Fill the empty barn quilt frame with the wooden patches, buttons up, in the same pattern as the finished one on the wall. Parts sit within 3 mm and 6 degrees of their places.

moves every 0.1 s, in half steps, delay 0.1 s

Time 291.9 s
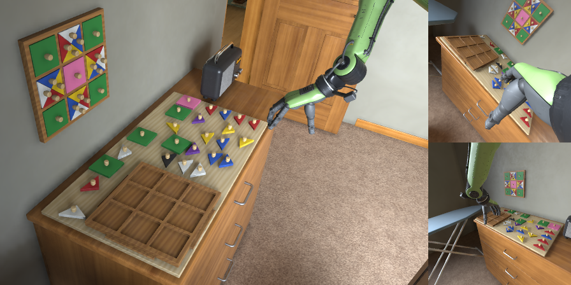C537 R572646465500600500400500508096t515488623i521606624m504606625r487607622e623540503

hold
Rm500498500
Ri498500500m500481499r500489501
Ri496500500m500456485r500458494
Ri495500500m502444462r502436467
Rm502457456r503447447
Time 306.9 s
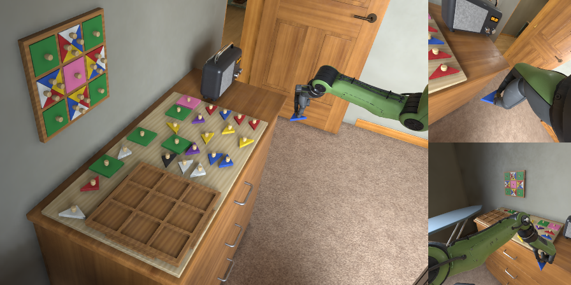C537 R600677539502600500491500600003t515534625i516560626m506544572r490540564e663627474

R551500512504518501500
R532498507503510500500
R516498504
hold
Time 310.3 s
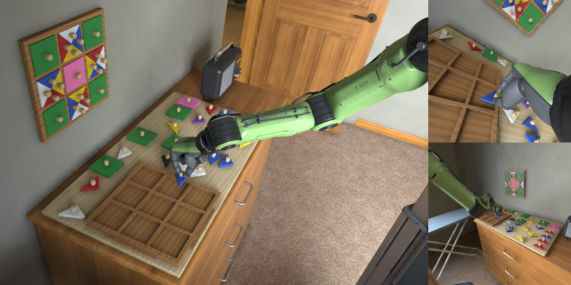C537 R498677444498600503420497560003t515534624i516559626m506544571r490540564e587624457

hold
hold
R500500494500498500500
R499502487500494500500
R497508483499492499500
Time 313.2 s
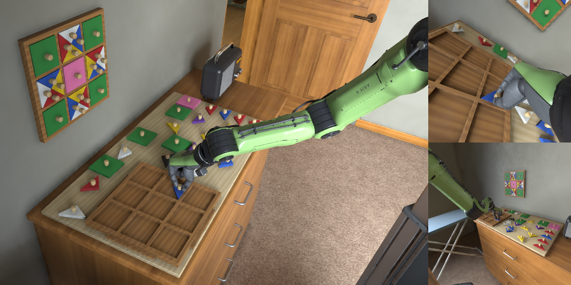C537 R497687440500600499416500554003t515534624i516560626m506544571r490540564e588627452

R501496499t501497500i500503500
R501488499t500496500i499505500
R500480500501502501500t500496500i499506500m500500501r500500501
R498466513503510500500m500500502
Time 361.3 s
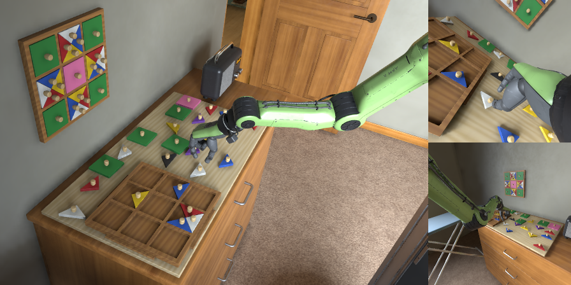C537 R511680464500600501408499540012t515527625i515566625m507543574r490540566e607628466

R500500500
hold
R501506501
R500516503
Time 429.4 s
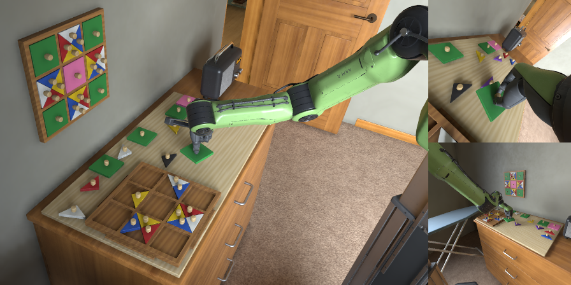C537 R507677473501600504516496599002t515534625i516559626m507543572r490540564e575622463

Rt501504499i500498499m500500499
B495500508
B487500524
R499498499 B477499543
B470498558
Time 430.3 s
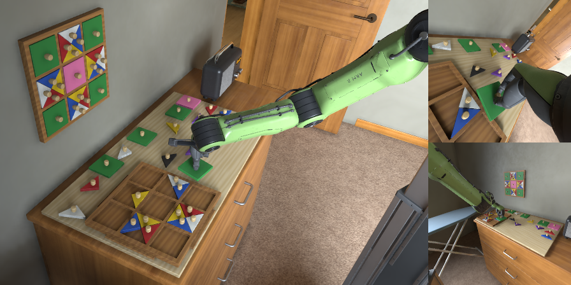C537 R507677451500600504496496600002t515534625i515560626m507544571r490540564e576622455

R500500500500500500500 B469498557
B476499544
B485499529
R497502500
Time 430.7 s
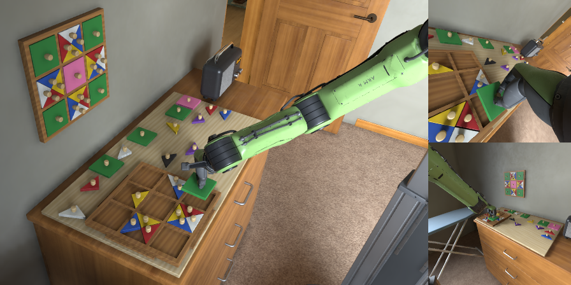C537 R511677434499600503478496598002t515534625i515560626m507544571r490540564e577622449

hold
hold
hold
hold
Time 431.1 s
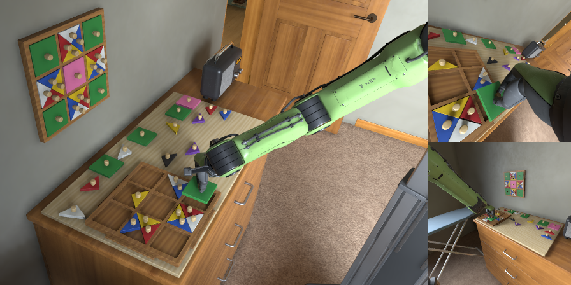C537 R511677432499600504477496597002t515534625i515560626m507544571r490540564e578622449

R503506506
R501514513500502500500
R500520511
R500518503
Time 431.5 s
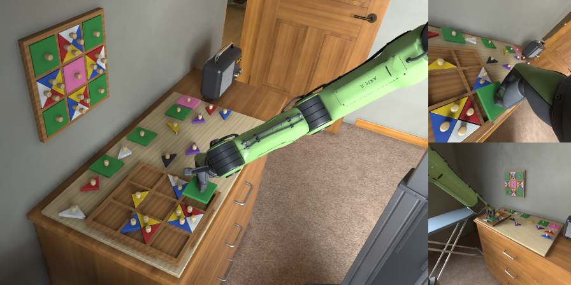C537 R512679433499600504477496597002t515534625i515560626m507544571r490540564e578622449

R501512499
R501504499
hold
hold
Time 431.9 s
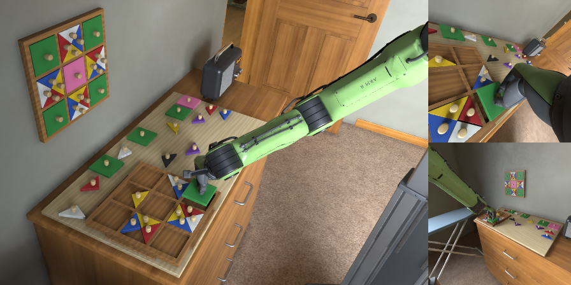C537 R512681434499600503478497597002t515534625i515560626m507544571r490540564e578623449

hold
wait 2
R499498499500500500500
hold
hold
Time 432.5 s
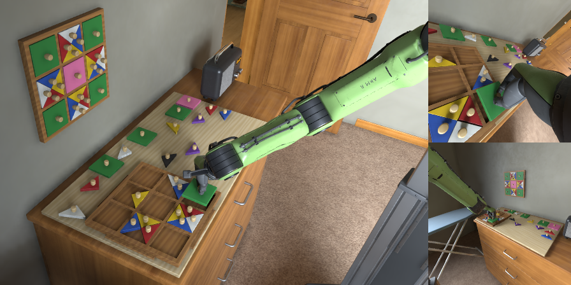C537 R511681434499600503478497597002t515534625i515560626m507544571r490540564e578623449

hold
R501508499499500501500
R501516499
R501520499497500500500
R500518500
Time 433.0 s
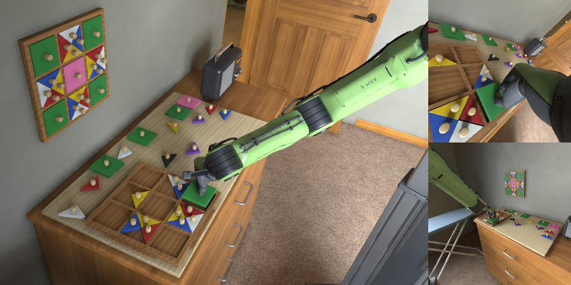C537 R511683434499600502478498597002t515534625i515560626m507544571r490540564e579623448

R499518499497500500500
R500514500
R500508500
hold
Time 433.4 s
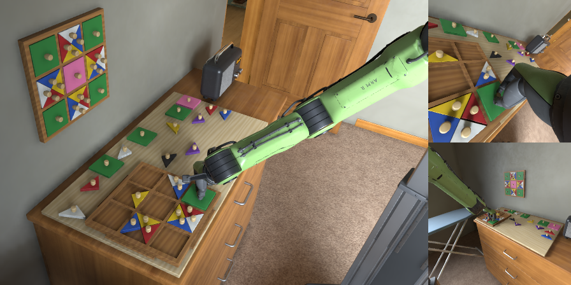C537 R511687434499600501478499597002t515534625i515560626m507544571r490540564e579624447

hold
R501500499
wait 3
R500498500t500502500i500498500
Rt500501500i500499500
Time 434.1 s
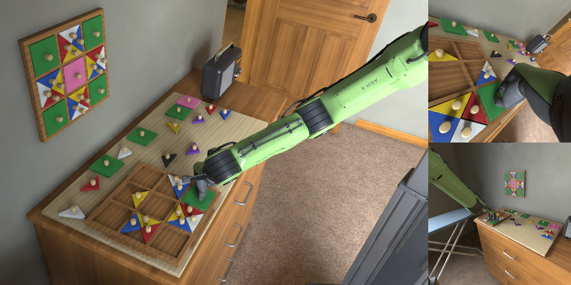C537 R511687434499600501478499597002t515534625i515560626m507544571r490540564e579624447

R500496500t500498500i500501500
R500496500t500497500i500503500
R500490500t500496500i499504500
R497482500503498500500t500494500i499506500m500500501r500500501
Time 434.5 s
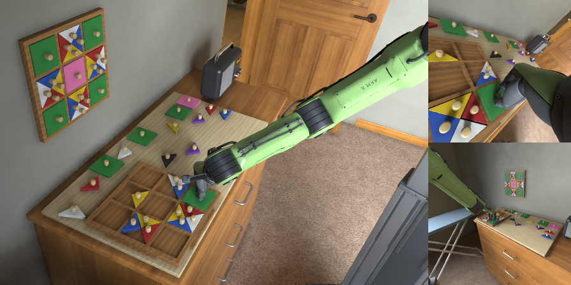C537 R511686434499600501478499597004t515533625i515561626m507544571r490540564e579624448

R484468504503496500500m500500502
R469460511506492500500t500497499i500502499r500500502
R442470524503486500500m500500502
R423490536501482499500
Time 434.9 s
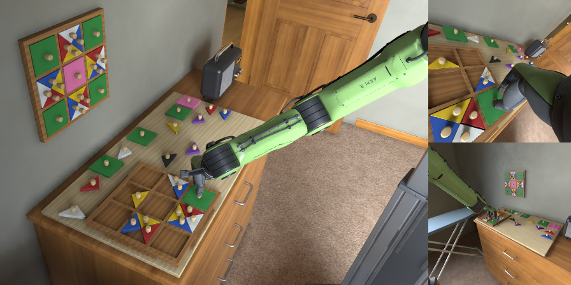C537 R508681435499600503475497597012t515527625i515566626m507544573r490540565e577622449

R416498546501480499500
R425500546501482499500
R437498542500484500500
R455498534500488500500
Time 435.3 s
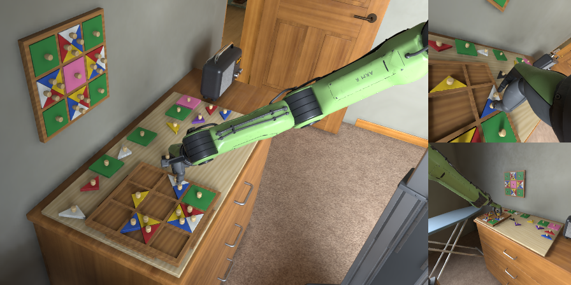C537 R492680443500600504463496593012t515527624i515566625m507544574r490540566e569616447

R472498525501490501500
R483500517
hold
R497498503
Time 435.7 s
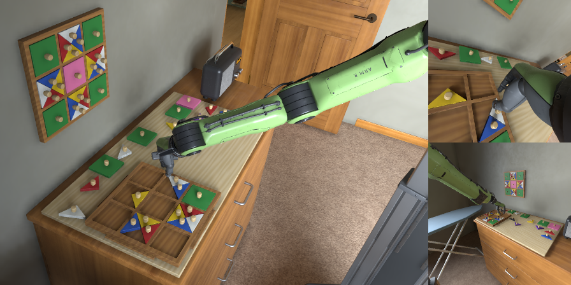C537 R485680449500600505456496590012t515527624i515566625m507544574r490540566e565613446

hold
hold
hold
B502500494
B505500483
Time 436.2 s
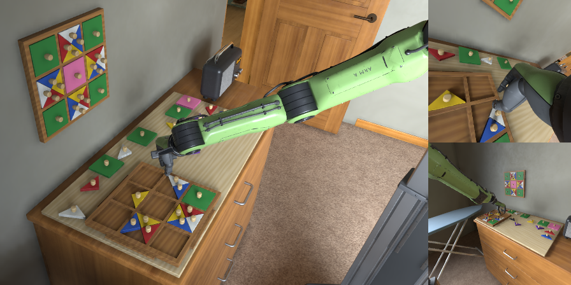C537 R485679450499600505457495590012t515527624i515566625m507544574r490540566e565613446

B509500470
R499502501 B512500460
B515499451
B517499442
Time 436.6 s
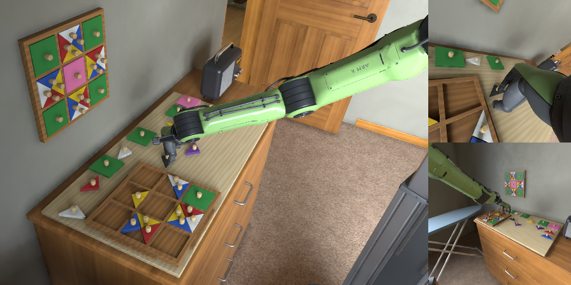C537 R487679468500600505467495594012t515527624i515566625m507544574r490540566e567613455

R501500501 B520499434
B521499429
B523499423
B523498421
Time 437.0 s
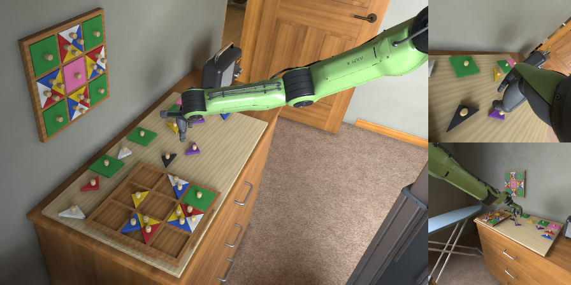C537 R497680498501600505488495599012t515527624i515566625m507544574r490540566e572613469

B523498420
B521498423
B520499428
B519499433
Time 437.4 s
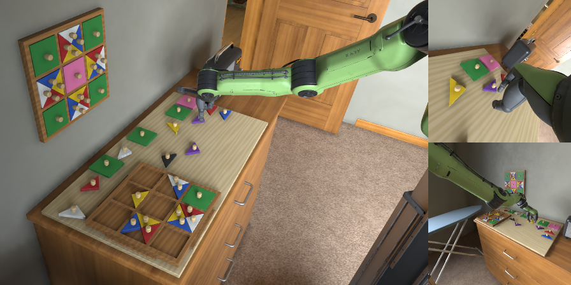C537 R514680528502600505510495599012t515527624i515566625m507544574r490540566e580613483

B517499440
B514499448
B511499459
R501498499 B508499470
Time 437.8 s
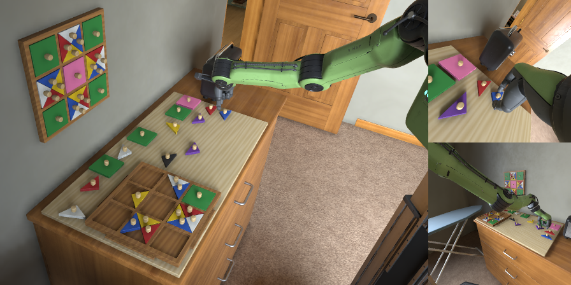C537 R527680544503600504524495597012t515527624i515566625m507544574r490540566e586613490

R500498497 B504499482
hold
R499498496
hold
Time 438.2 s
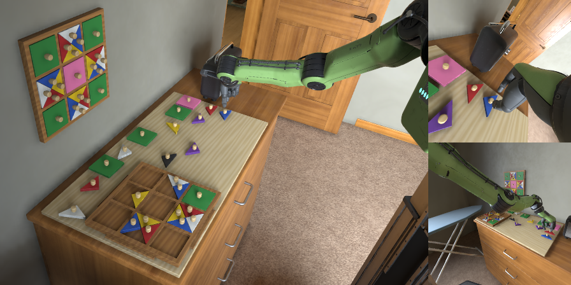C537 R531680548503600504528495596012t515527624i515566625m507544574r490540566e589613492

hold
hold
hold
hold
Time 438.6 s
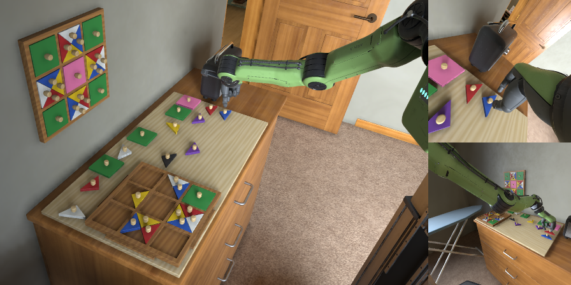C537 R532680549503600504528495596012t515527624i515566625m507544574r490540566e589613492

hold
R500510500499498501500 B500500500
R501522501
R501536501497496503500
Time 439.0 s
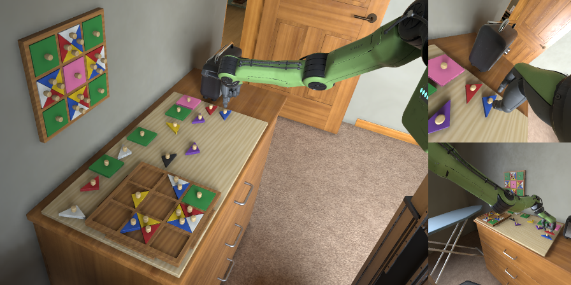C537 R532682549502600503527496596012t515527624i515566625m507544574r490540566e589613492

R500542503496494504500
R500536500
R500522500497496503500
R500510500
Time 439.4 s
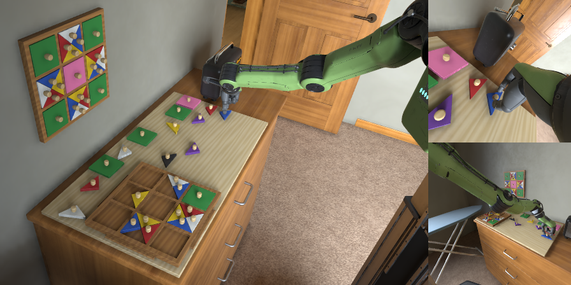C537 R532688549500600501525499597012t515527624i515566625m507544574r490540566e588614491

hold
R500500500
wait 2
R499502499t500505500i500496500
hold
R499502499i500496500
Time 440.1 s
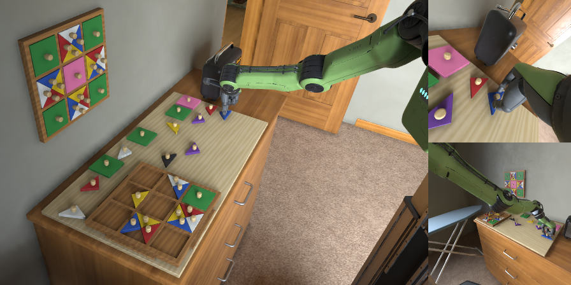C537 R532689549500600500524500597012t515528624i515565625m507544574r490540566e587614490

Rt500504500i500496500
Rt500503500i500496500
Rt500504500i500496500
Rt500504500
